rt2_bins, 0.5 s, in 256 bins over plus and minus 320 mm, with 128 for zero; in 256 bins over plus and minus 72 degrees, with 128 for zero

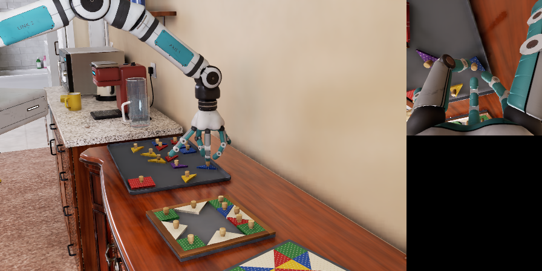R 603 393 49, -1 0 -100, 73 -68 0, 30, tips 0 -23 146, 112 -37 129, 14 19 147, -14 18 147, -113 -36 129. Camera 875 -911 499, -21 94 -28, 98 21 -1

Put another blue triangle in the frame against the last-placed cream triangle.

0 128 128 120 128 128 128 237 128 131 128 128 128 128 126 126 128 130 125 128 128 128 128
